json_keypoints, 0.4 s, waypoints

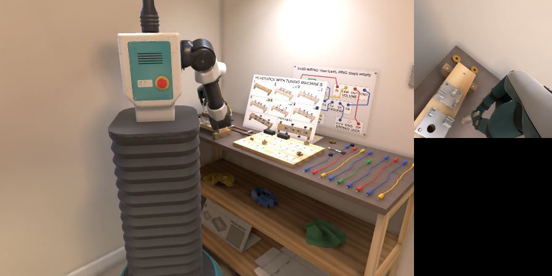R 476 -227 142, 1 0 -100, 82 58 1, 0, tips 15 36 124, 16 54 126, 7 45 63, -10 42 56, -22 41 51. Base. Camera -1090 -97 510, 93 -9 -35, -10 -100 -2
{"arm": {"points": [474.8, -226.7, 261.9, 468.3, -232.9, 141.8, 484.7, -221.4, 142.0], "thumb": [14.6, 36.5, 124.2], "index": [16.2, 54.4, 125.8], "middle": [6.8, 45.2, 62.9], "ring": [-10.4, 42.0, 56.1], "little": [-21.7, 41.0, 51.3]}, "base": [0.0, 0.0, 0.000]}

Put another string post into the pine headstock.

{"arm": {"points": [423.3, -213.5, 242.0, 415.6, -219.1, 122.0, 431.9, -207.5, 122.1], "thumb": [16.1, 48.1, 120.5], "index": [18.2, 42.5, 121.6], "middle": [6.7, 44.8, 62.8], "ring": [-10.6, 42.2, 55.6], "little": [-20.9, 40.2, 52.1]}, "base": [0.0, 0.0, -0.001]}
